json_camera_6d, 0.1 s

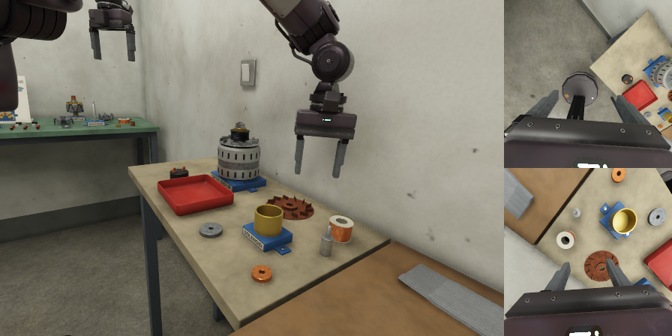R 137 3 540, -7 95 31, -99 -10 9, 68. L -418 -339 779, -6 95 30, 97 13 -22, 110. Base. Camera 291, 6 -95 -30
{"right": {"position": [0.137, 0.003, 0.540], "rotation": [-0.117, 0.300, -0.947, -0.991, -0.098, 0.091], "gripper": 0.068}, "left": {"position": [-0.418, -0.339, 0.779], "rotation": [0.250, -0.278, 0.927, 0.966, 0.135, -0.220], "gripper": 0.110}, "base": [0.000, 0.000, 0.000]}

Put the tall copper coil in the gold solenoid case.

{"right": {"position": [0.168, 0.038, 0.525], "rotation": [-0.099, 0.296, -0.950, -0.993, -0.088, 0.076], "gripper": 0.068}, "left": {"position": [-0.418, -0.339, 0.779], "rotation": [0.250, -0.279, 0.927, 0.966, 0.134, -0.220], "gripper": 0.110}, "base": [0.000, 0.000, -0.001]}
